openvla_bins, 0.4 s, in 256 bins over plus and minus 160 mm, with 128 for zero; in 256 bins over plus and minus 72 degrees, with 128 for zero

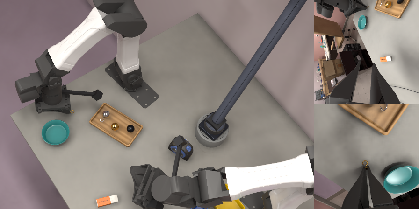R -278 19 1453, -15 49 86, 17 87 -46, 6. L -52 173 1200, -78 1 63, 52 56 64, 27. Camera 2140, 9 -45 -89

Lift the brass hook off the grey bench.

136 131 95 123 133 131 13 128 128 128 128 128 128 93
